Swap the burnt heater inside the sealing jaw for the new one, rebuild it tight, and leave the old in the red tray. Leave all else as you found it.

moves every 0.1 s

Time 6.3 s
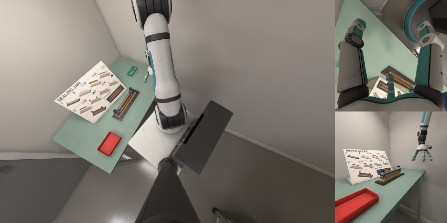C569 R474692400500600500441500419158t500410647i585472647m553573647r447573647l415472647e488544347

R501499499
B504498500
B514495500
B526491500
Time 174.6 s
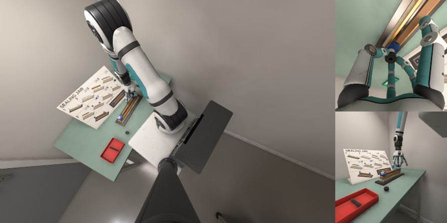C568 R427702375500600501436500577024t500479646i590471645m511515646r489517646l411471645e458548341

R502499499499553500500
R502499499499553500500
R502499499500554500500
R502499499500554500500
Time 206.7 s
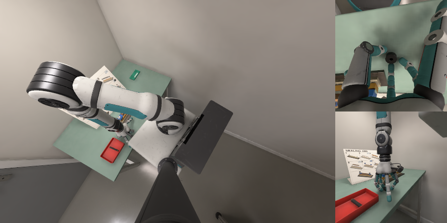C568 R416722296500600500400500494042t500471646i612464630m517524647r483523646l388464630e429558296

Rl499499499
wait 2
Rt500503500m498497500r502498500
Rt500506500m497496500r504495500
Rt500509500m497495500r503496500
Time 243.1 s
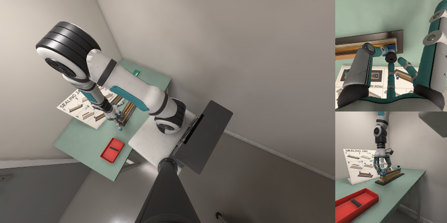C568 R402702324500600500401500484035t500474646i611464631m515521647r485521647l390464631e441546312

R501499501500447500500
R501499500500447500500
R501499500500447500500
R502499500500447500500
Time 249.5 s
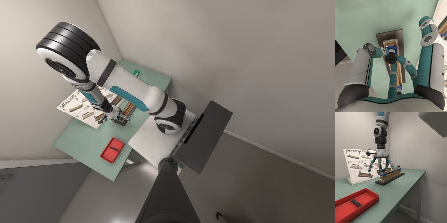C568 R402703323500600500500500600030t500477645i591471644m516515645r492522646l410471645e441546312

Rt500496502i516495490m500507501r492501501l482494488
Rt500499501i514495490r495499501l487496491
Ri510497492m499501501l490497492
Ri506498494l493498495
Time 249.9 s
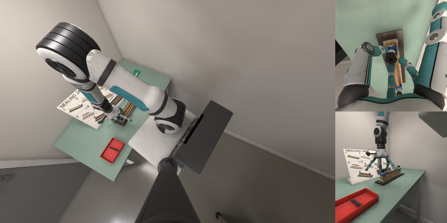C568 R402703323500600500500500600039t500473646i609465633m516522646r484523647l392465633e441546312

Ri504499497r500499500
Ri502499498l497499498
R501498500t500498500m501502500r499501500
R501492500t500494500m503505500r496504500
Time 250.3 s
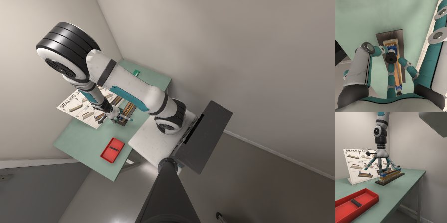C568 R402702323500600500500500600039t500473646i612464630m516522646r484522647l387464629e441546312

R502483500t500491500m505508500r494507500
R504471499t500489500m507509500r493509500
R507461498t500489500i501500500m507510500r493510500l498499498
R516456493t500489500m507510500r493510500
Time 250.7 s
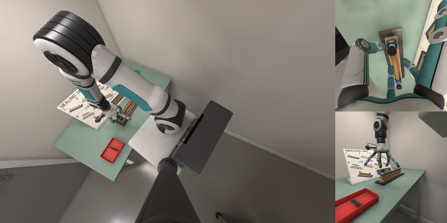C568 R403691323500600500500500600062t500461646i613464629m523531646r477531647l389464631e449539309

R526458489t500489500m507510500r493510500
R532466486t500489500m507509500r493510500l500500499
R534476485t500489500m507509500r493510500
R528486487t500489500m507509500r493510500
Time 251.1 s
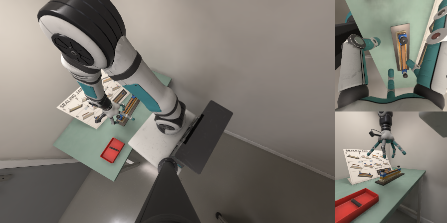C568 R415677317499600500500500600089t500447646i613464629m531542647r469542647l388464630e466527304

R519492491t500489500m507510500r493510500
R510496496t500489500m507510500r493509500l500500501
Rt500489500m507510500r493509500
Rt500488500m507510500r493509500l500500501
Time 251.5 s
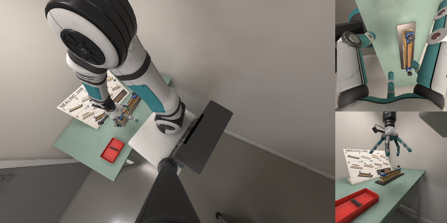C568 R420675315500600500500500600117t500433647i613464629m539554647r461554647l387463629e471525302

R501500501t500488500m507510500r493510500
Rt500488500m507509500r493510500
Rt500489500m507509500r493510500l499500499
Rt500492501m507509500r494509500
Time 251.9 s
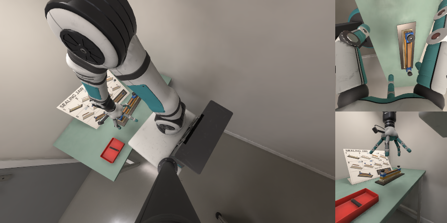C568 R420675315500600500500500600148t500418647i613464629m548566647r452566647l389464631e471525302

Rt500492500m505507500r495507500
Rl498499498
Rr499501500
hold
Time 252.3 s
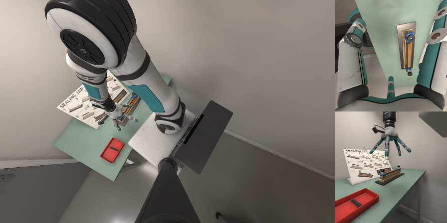C568 R420675315500600500500500600158t500410647i613464629m553573647r447573647l388464630e471525302

hold
hold
hold
hold
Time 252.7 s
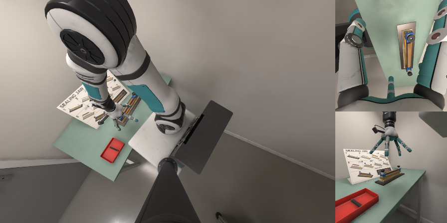C568 R420675315500600500500500600158t500410647i613464629m553573647r447573647l387463629e471525302

hold
hold
hold
hold
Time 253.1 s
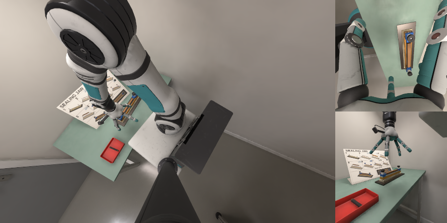C568 R420675315500600500500500600158t500410647i613464629m553573647r447573647l387463629e471525302

done
